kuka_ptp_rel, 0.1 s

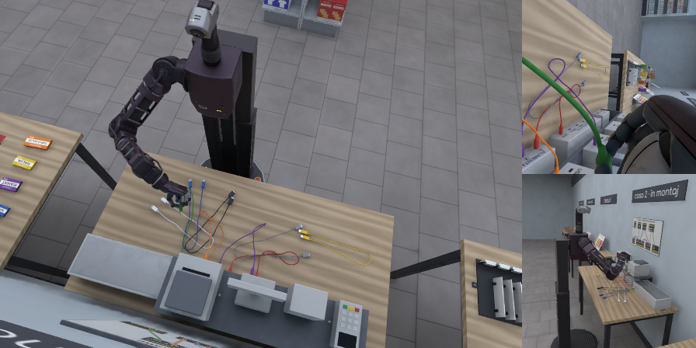R joints 37 37 -41 114 -107 59 101, 485 -17 1103, 65 29 -70, -40 92 0, 3, tips 15 26 91, 16 46 93, 6 38 53, -9 36 47, -18 35 43. Torso joints 833. Base. Camera 806 290 2210, -43 -4 -90, -22 97 6

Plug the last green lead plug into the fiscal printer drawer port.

PTP_REL {A1 -1.57, A2 -3.73, A3 -0.69, A4 -2.08, A5 -8.33, A6 -1.06, A7 5.07}
GRIP(0.0)
